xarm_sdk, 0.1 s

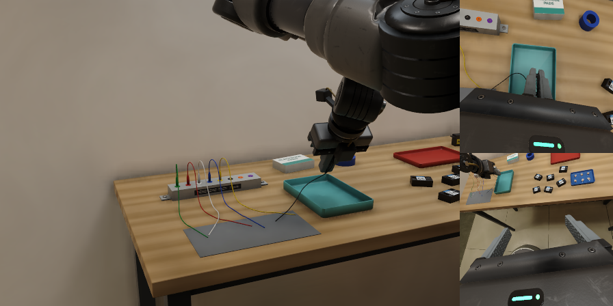R 413 -40 236, 34 68 -65, 86 -51 -7, 110. L 463 478 76, 48 39 -79, 63 -77 0, 4. Camera -477 211 391, 85 45 -28, 46 -89 -2
right.set_servo_cartesian([413.1, -40.0, 236.1, -173.7, -49.2, 54.8])
right.set_gripper_position(850)
left.set_servo_cartesian([462.8, 478.2, 76.1, -179.8, -38.1, 39.2])
left.set_gripper_position(34)

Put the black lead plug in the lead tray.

right.set_servo_cartesian([413.2, -40.1, 236.1, -173.7, -49.2, 54.8])
left.set_servo_cartesian([462.8, 478.0, 56.3, -179.7, -38.1, 39.1])
left.set_gripper_position(2)
